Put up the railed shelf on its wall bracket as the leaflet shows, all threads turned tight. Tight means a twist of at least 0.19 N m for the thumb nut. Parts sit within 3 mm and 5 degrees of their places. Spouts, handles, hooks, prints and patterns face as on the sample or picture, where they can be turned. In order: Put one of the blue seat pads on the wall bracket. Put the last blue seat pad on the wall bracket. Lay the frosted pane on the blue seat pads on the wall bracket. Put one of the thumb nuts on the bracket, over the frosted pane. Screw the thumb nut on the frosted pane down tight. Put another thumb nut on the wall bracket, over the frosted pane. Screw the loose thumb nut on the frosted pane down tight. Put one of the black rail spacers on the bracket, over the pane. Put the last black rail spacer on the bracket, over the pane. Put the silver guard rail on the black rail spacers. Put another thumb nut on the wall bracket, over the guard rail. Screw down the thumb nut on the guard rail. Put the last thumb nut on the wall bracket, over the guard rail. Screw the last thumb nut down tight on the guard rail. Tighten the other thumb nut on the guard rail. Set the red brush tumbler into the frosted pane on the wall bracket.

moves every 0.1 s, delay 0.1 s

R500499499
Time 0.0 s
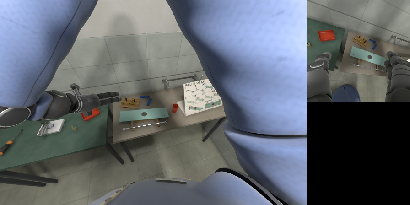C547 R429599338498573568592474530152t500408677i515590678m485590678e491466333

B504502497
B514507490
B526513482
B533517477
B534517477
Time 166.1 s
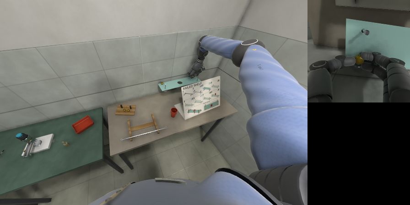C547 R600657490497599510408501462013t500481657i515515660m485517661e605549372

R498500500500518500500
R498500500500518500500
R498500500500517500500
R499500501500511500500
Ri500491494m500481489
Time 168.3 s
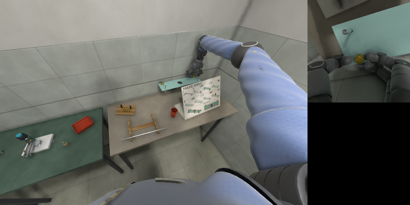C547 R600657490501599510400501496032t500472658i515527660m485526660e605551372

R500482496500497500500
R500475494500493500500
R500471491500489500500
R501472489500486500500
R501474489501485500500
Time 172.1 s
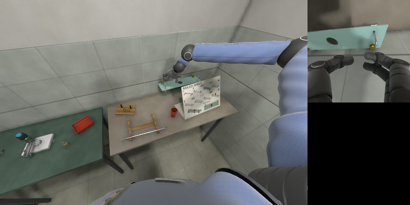C547 R528634446490575565401501484023t500476658i515522660m485522660e637541355

R453506474509502505500e480513517
R453507474508502505500
R453508475505502505500
R452509475503502505500e466513522
R452509475501502505500e462510522
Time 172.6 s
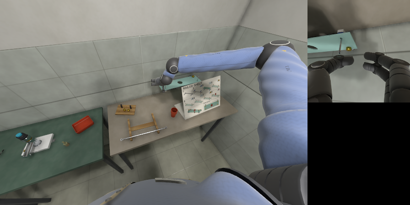C547 R502639433487565574401493489023t500476658i515522660m485522660e621548366

R453510475499502505500e461511520
R454511475498501505500e462512518
R455513476498501505500e462514515
R455516476497502505500e459517515
R455515477497502505500e459517513
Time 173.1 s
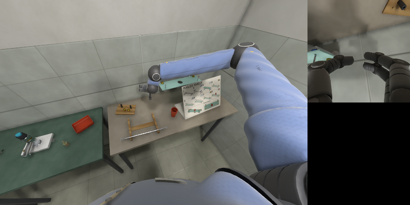C547 R480645421482566573402483491023t500476658i515522660m485522660e602552374

R455520476497501505500e461520510
R456520478497501505500e463521508
R458524478497502505500e464525507
R460526478497502505500e468528505
R464531480497501505500e473529500
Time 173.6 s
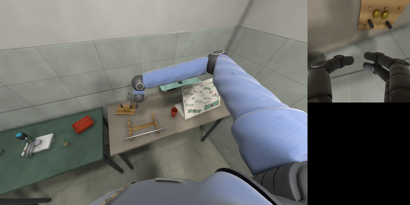C547 R455659407478569569404473497023t500476658i515522660m485522660e575566380

R468534482497501504500e478529500
R475532486498501503500e484527499
R483529490499500502500e492523497
R491521494e499514498
R496513496e502507499
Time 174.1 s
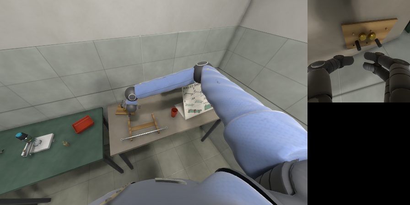C547 R444676401476570567405468499023t500476658i515522660m485522660e565579379

R498505497e504503500
Re504501500
hold
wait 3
R500499499
hold
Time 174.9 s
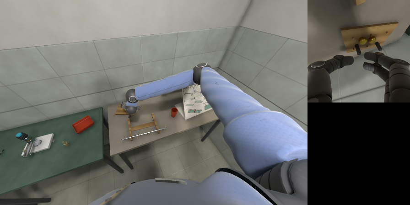C547 R443678401475570567405468499023t500476658i515522660m485522660e566580379

hold
R499499499
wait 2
R498501502
R497504505500500501500
R496510511
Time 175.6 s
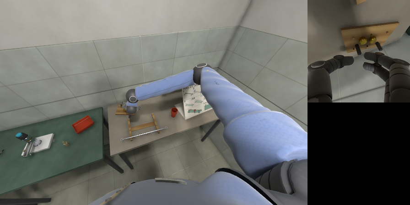C547 R443678402475570567405468499023t500476658i515522660m485522660e566580379

R494514515e499499500
R494515515500500500500e496499500
R494513514e497500500
R496510509e499501500
R497504505
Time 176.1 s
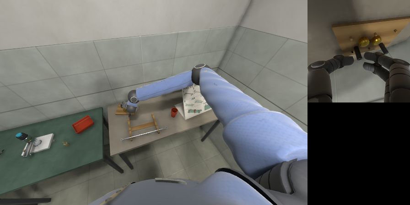C547 R441686409476570567405468499023t500476658i515522660m485522660e564581379

R499501502
hold
hold
hold
Rt500506500i500495500m500495500
hold
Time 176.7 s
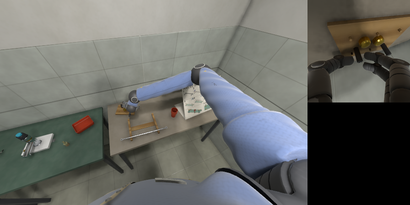C547 R440687411475570567406467499023t500476658i515522660m485522660e564581379

Ri500495500m500495500
Rt500503500i500495500m500495500
Rt500502500i500495500m500495500
Rt500503500i500495500m500495500
Rt500503500i500495500m500495500
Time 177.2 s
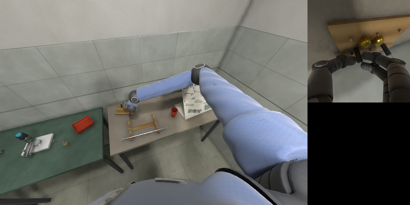C547 R440687411475570567406467499009t500483658i515514660m485514660e564580379

Rt500499500i500500499m500495500
Rt500498500m500495500
Rt500501499i500498499m500500499
Rt500504498i500496499m500500499
hold
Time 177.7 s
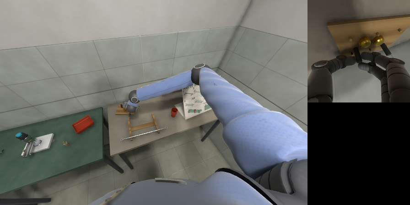C547 R440687411475570567406467499006t500482659i515514660m485509660e564580379

Rt500503499
hold
hold
R499496499
R499493498
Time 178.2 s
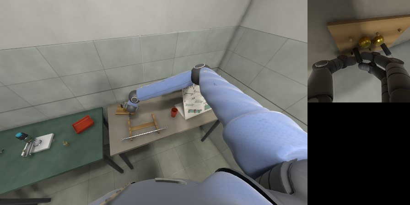C547 R440687411475570567406467499004t500484658i515513660m485509659e564580379

R500490496
R501487493
R502485489e503496500
R503485486e502496500
R503488488
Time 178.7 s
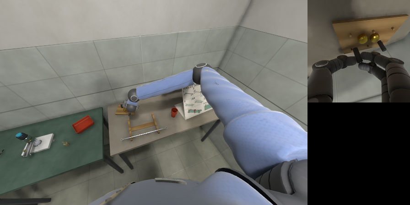C547 R441682407475570567406467499004t500484658i515513660m485509659e566580379

R502492492
R500495496
R499498498
Ri500496498
hold
